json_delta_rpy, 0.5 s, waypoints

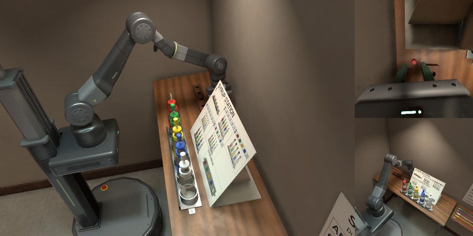R 689 16 72, 1 -20 -98, -100 -8 1, 38. Base. Camera 425 -963 892, 4 76 -65, 98 -15 -11

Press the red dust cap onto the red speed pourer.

{"arm": {"position": {"x": -0.4, "y": 0.1, "z": -13.2}, "rotation": {"roll": 0.1, "pitch": -0.4, "yaw": -0.3}}}
